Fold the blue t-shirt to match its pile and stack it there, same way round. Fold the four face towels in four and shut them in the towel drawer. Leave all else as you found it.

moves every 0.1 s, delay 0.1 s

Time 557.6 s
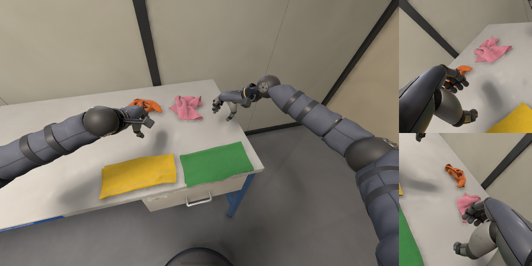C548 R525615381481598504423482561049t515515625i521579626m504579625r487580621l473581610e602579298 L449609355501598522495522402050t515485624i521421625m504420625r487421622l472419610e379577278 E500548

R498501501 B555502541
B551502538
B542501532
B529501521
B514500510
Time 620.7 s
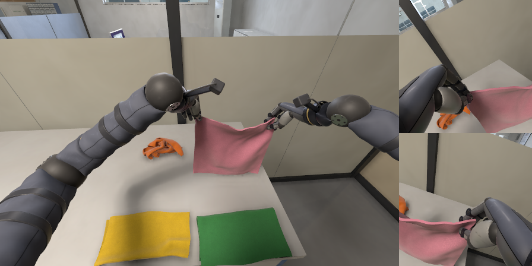C538 R563583365462590521498477597000t516545622i527554626m505554624r488549622l472551609e632564270 L501572361526593525502525403000t518454622i516443625m504447623r488449622l472447609e422577310 E500538

R501495500501496498500 L501505498499494500500
hold
L500501499
hold
hold
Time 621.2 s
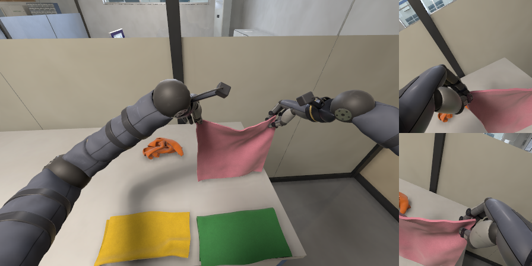C538 R564581365464591520493476597000t516545622i527554626m505554624r488549622l472551609e632563270 L501574360524594526509524403000t519454622i516443625m504447623r488449622l472447609e424578310 E500538

hold
hold
hold
hold
R500499500
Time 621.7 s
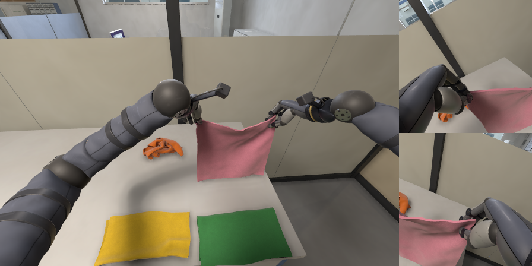C538 R564582365464591520493476597000t516545622i527554626m505554624r488549622l472551609e632563270 L501574360524594526508524403000t519454622i516443625m504447623r488449622l472447609e424578310 E500538

hold
hold
hold
hold
hold
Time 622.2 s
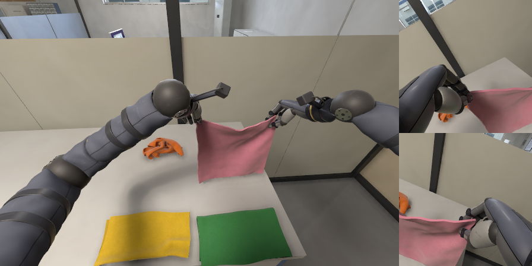C538 R564581365464591520493476597000t516545622i527554626m505554624r488549622l472551609e632563270 L501574360524594526508524403000t519454622i516443625m504447623r488449622l472447610e424578310 E500538

hold
hold
hold
hold
hold
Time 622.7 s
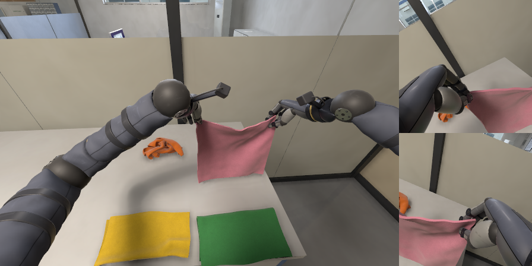C538 R564581365464591520493476597000t516545622i527554626m505554624r488549622l472551609e632563271 L501574360524594526508524403000t519454622i516443625m504447623r488449622l472447609e424578310 E500538

hold
hold
hold
hold
hold
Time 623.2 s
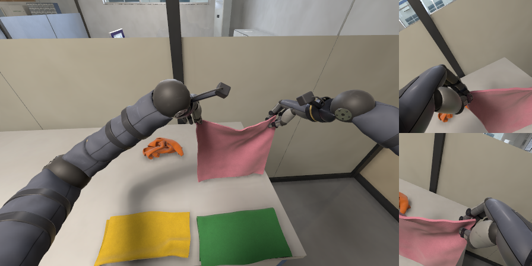C538 R564581365464591520493476597000t516545622i527554626m505554624r488549622l472551609e632563271 L501574360524594526508524403000t519454622i516443625m504447623r488449622l472447610e424578310 E500538

hold
hold
hold
hold
hold
hold
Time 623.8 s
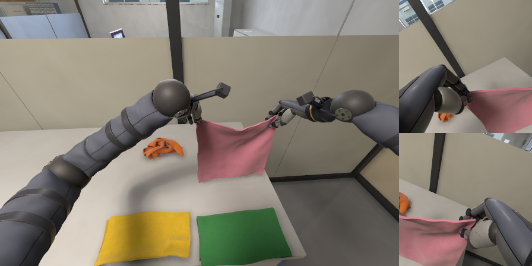C538 R564581365464591520493476597000t516545622i527554626m505554624r488549622l472551609e632563271 L501574360524594526508524403000t519454622i516443625m504447623r488449622l472447609e424578310 E500538

hold
R501500497499500499500 L500500497
R501501494499500498500 L501500495499500500500
R501501492498500498500 L501500492498500500500
R502502490498501497500 L502500489498500500500
R503503487497501497500 L502502486497499499500
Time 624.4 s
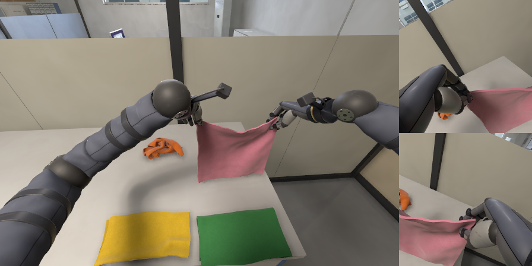C538 R564582363466592518492478597000t516545622i527554626m505554624r488549622l472551609e632562270 L502574358524594524508522403000t519454622i516443625m504447623r488449622l472447609e424578310 E500538

R503504484496500497500 L502503485496500499500
R503505484496500497500 L502503484496500500500
R502506484496500498500 L502504484496500500500e501497501
R502507484496500498500 L502505485495500500500e496494501
R501507485496500499500 L501505485496500500500e494491501
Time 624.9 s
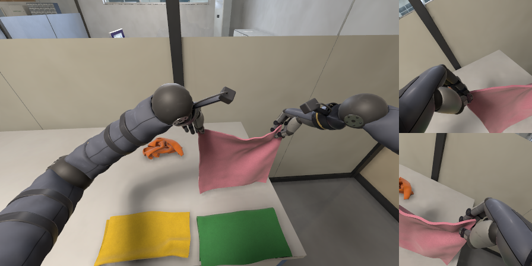C538 R566585354471595512492485599000t516545622i527554626m505554624r488549622l472551609e634561266 L503577349525595517509515402000t519454622i516443625m504447623r488449622l472447610e425579310 E500538

R501507485496500500500 L501507485496500500500e492489501
R501508485496500500500 L501508485496500500500e491491500
R500511488496500499500 L501511489496500499500e491491499
R500513493496500499500 L500514493495500499500e492492499
R500514497496500500500m500493497 L499513497496500500500e495497499
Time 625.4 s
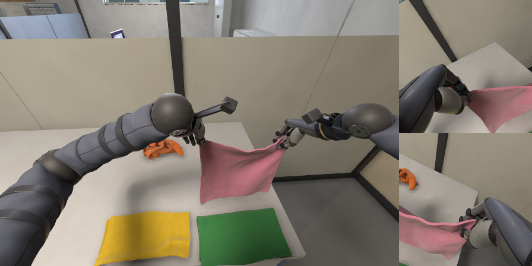C538 R566590347472596505492492599000t516545622i527554626m505554624r488549622l472551609e636561261 L503582342526596510509508401000t519454622i516443625m504447623r488449622l472447609e421574311 E500538

R500512500497500500500 L499511500497500500500
R500509500498500500500 L500509500
R500506500 L500507499499500500500
R500503500 L500503499r500501500
hold
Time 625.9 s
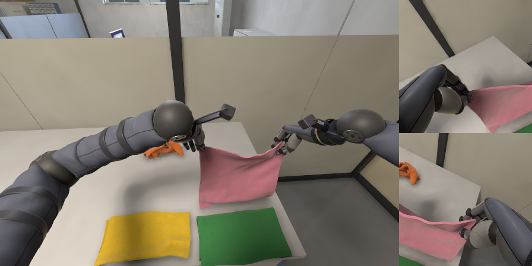C538 R567595346472596501492496600000t516545622i527554626m504554624r488549622l472551609e636562261 L503587341526596506509504400000t519453622i516443625m504447623r488449622l472447609e420575310 E500538

hold
hold
R499501502 L500501503
R499503505 L500503506
R499506508 L499506508
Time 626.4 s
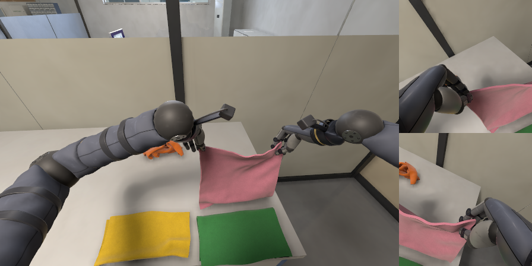C538 R566596347472596501492496600000t516545622i527554626m504554624r488549622l472551609e636562262 L504587342526596506509504400000t519453622i516443625m504447623r488450622l472447609e420575310 E500538

R499508510 L498508511
R499510512 L498510514
R499511514 L498512516
R499512515 L499512517
R499512515 L499512517
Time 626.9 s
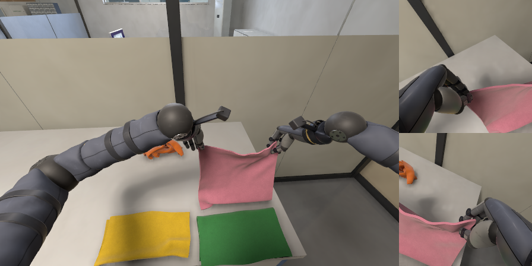C538 R566601353472596501492496600000t516545622i527554626m504554624r488549622l472551609e634565266 L503593349526597506509504400000t519453622i516443625m504447623r488450622l472447609e419578309 E500538

R499513515 L498513517
R499513514 L498513516
R499513514 L498513516
R499513514 L499514516
R498514514e494503510 L499514515
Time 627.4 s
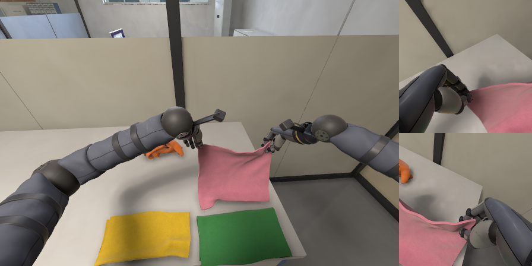C538 R565608361472596501492497600000t516545622i527554626m504554624r488549622l472551609e631568272 L502600359526596506509504400000t519453622i516443625m504447623r488450622l472447610e418581308 E500538

R499514514 L499514515
R499513514 L498514515
R499514513 L498515515
R499515513 L499515515e501501500
R499514513 L499514515e502501500
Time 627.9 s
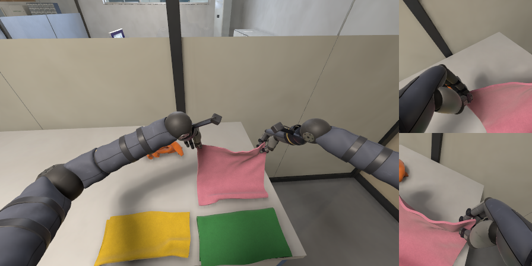C538 R565616369472596501492497600000t516545622i527554626m504554624r488549622l472551609e627571277 L501608367526596506509504400000t519453622i516443625m504447623r488450622l472447610e419584307 E500538

R499514513 L498514515
R499514514 L498515515
R499514513 L498514515
R498513513 L499514515
R499513513 L499515515
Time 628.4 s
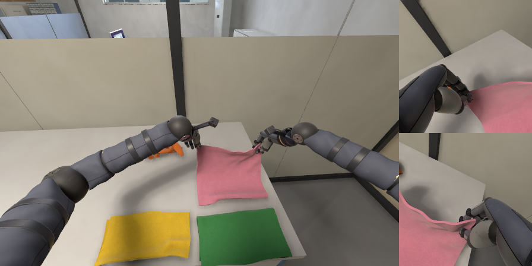C538 R564624377472596501492497600000t516545622i527554626m504554624r488549622l472551609e622575282 L501616376526596506509504400000t519453622i516443625m504447623r488450622l472447609e421586307 E500538

R499513513 L499515514
R499513513501500500500 L498514514501500500500
R499513512 L498514515502500500500
R499513512501500499500 L499514515
R499513513502500500500 L499514515
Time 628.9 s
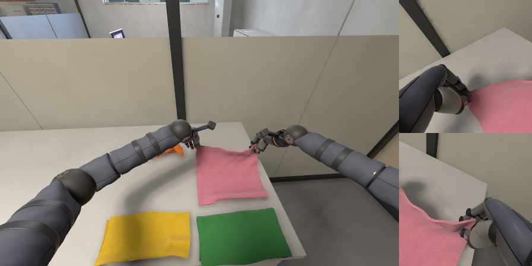C538 R564632384472596502492496600000t516545622i527554626m504554624r488549622l472551609e617579287 L500625384526596507509505401000t519453622i516443625m504447623r488450622l472447609e425588307 E500538

R499513513502500500500 L498515515502500500500
R499512512 L499515514
R499512512501500500500 L499515514502499500500
R499512512502500500500 L498514515
R500512511 L499515514502500500500
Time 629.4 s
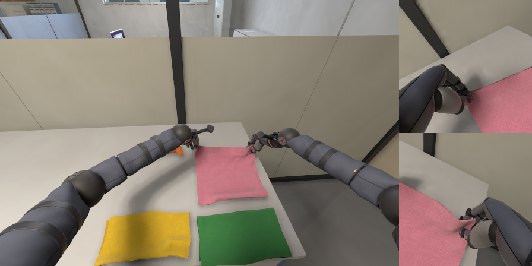C538 R563639391472596504492493599000t516545622i527554626m504554624r488549622l472551609e611582292 L499633392525596510509507401000t519454622i516443625m504447623r488450622l472447609e429590307 E500538

R499511511502500500500 L499514514e509500502
R499510510 L499513512502500500500e508499502
R499508508502501500500 L498510510
R499505506 L498508507
R500504504501500500500 L500505505
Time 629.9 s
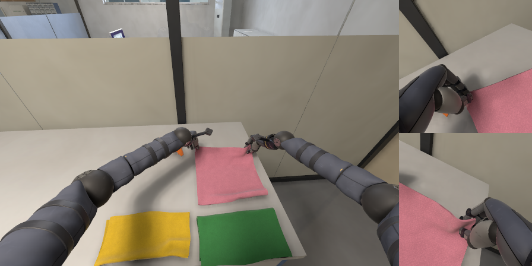C538 R562644396472596507492490599000t516545622i527554626m504554624r488549622l472551609e606586295 L498640399525596512509510401000t519454622i516443625m504447623r488450622l472447609e434591308 E500538

L500502502501500500500
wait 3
L500500500
hold
hold
R500498499 L500497499
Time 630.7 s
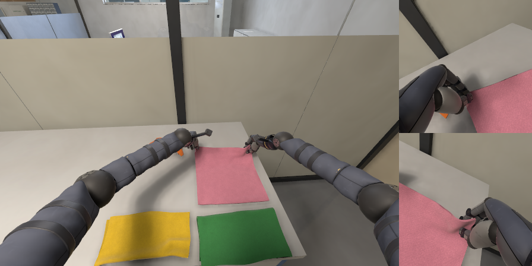C538 R562645397472596508492490599000t516545622i527554626m504554624r488549622l472551609e604586295 L498641400525596513509511401000t519454622i516443625m504447623r488450622l472447609e436591308 E500538

R500495498501500499500 L500494497501500500500
R500493497 L500491495
R501491496502500499500e508493497 L500489493501500499500
R501489494502500498500 L500486491502500499500
R501488492502500498500 L500485488503500500500
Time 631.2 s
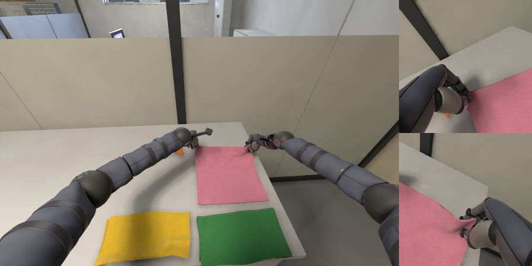C538 R563642396473596509492488599000t516545622i527554626m504554624r488549622l472551609e607585294 L499637398526596514509512401000t519454622i516443625m504447623r488450622l472447609e433591307 E500538

R501488491502500499500 L501485487503500500500
R501489491503500500500 L501485486502500500500
R501489490503500500500 L502486485502500500500
R501489489502500500500 L501487485502500500500
R500490488502500500500 L501488484502500500500
